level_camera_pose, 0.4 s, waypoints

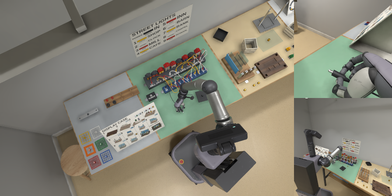R 119 1651 352, 31 81 -50, -85 0 -53, 1, tips 14 28 90, 16 46 91, 5 37 53, -9 36 47. Base. Camera 1687, -9 96 27, 100 9 0
R530913338531581450415500447001t500500500i500500500m500500500r500500500 B500500500

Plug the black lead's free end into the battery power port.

R516909346504598480410495457000t502510496i501491495r500499501
